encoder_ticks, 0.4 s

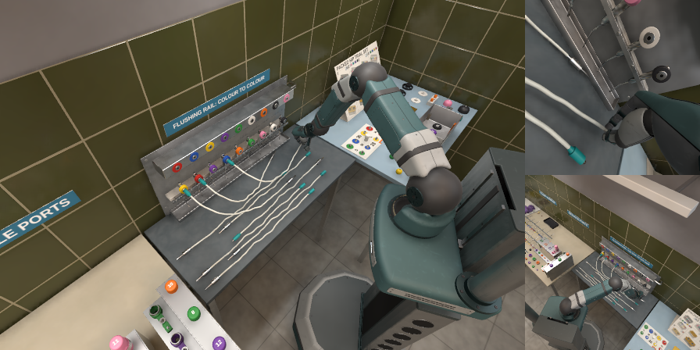R joints 54 65 89 -16 -33, 432 -517 55, -17 -31 -93, 88 -47 -1, 0, tips 13 40 125, 17 57 126, 7 43 63. Torso joints 790. Base. Camera 335 516 983, 18 -63 -75, -96 -28 1
2659,2793,3064,1863,1674,0,13,40,125,17,57,126,7,43,63,790,0,0,2048

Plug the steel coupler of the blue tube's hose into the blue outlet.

2653,2785,3074,1863,1666,0,16,51,121,18,44,121,7,46,63,790,0,0,2048
